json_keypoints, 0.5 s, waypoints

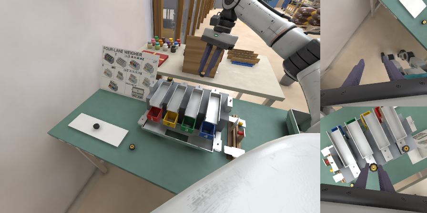R 506 -453 1055, -2 23 -97, 99 10 0, 29. L 320 335 1091, 0 0 -100, 1 -100 0, 61. Base. Head -27 46. Camera 141 -37 1359, 61 -32 -72, -46 -89 0
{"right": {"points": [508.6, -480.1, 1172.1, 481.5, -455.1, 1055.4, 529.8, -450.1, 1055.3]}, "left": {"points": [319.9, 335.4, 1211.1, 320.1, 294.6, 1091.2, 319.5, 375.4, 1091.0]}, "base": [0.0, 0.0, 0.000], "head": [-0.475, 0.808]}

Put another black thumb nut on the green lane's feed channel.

{"right": {"points": [527.1, -470.2, 1141.5, 492.6, -468.9, 1024.6, 520.8, -436.6, 1024.5]}, "left": {"points": [320.0, 335.7, 1211.0, 320.2, 294.8, 1091.2, 319.6, 375.6, 1090.8]}}
